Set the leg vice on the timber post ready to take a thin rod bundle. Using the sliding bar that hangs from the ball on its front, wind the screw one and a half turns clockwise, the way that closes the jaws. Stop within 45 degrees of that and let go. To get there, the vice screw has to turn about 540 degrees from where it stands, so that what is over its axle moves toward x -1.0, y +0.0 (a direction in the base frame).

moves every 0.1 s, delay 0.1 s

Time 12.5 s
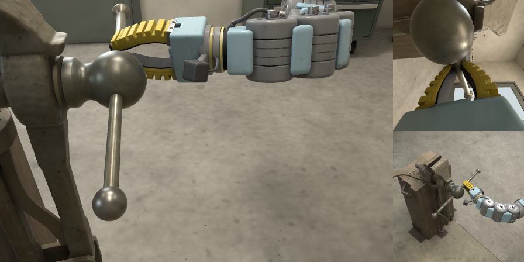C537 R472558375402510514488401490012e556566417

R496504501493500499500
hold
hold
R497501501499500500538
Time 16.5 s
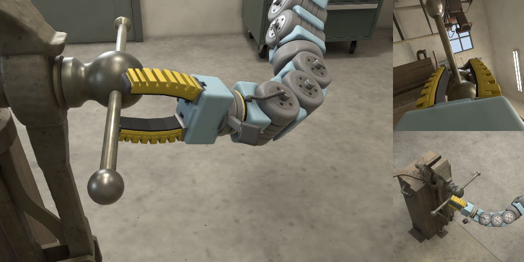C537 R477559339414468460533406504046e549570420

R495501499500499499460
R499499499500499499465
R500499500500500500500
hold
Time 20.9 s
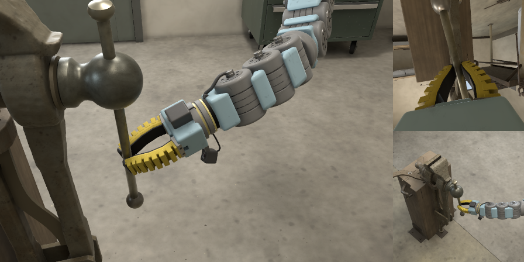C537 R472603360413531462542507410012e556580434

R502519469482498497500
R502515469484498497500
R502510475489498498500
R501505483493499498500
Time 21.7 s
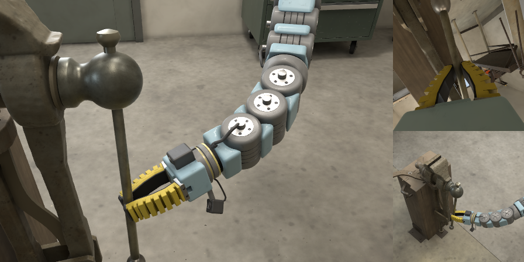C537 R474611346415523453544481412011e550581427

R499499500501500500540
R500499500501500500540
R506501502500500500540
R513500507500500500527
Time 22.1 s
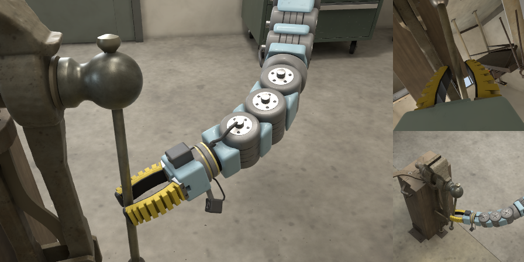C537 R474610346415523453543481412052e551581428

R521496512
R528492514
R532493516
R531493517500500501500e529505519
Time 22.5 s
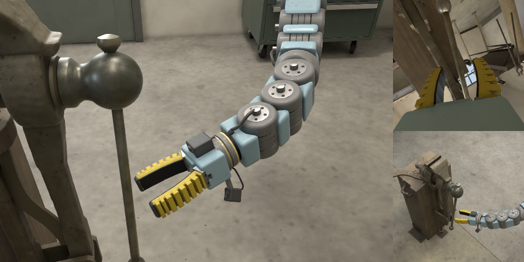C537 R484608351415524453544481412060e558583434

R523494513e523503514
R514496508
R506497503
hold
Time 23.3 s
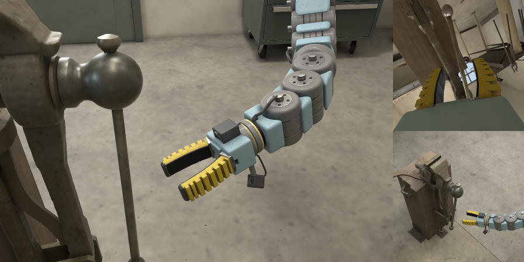C537 R493606356415523453544482412060e568585441

R501502501
hold
hold
hold
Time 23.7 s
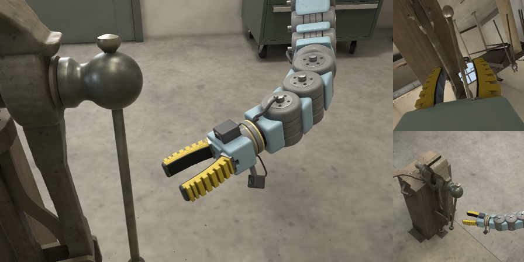C537 R493606357415523453544482412060e568585441

hold
hold
hold
hold
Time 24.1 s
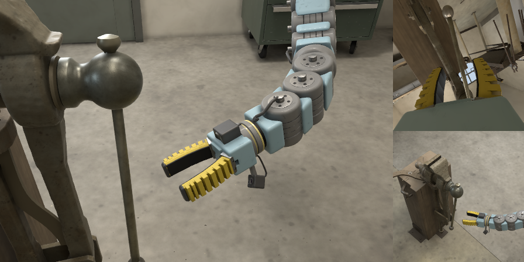C537 R493606357415523453544482412060e568585441

hold
hold
hold
hold
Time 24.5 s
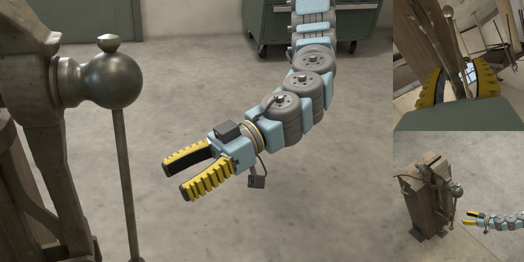C537 R493606357415523453544482412060e568585441

hold
hold
hold
hold
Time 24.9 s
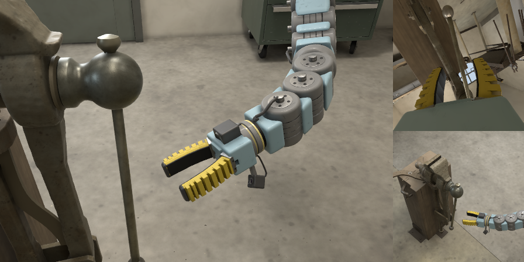C537 R493606357415523453544482412060e568585441

done
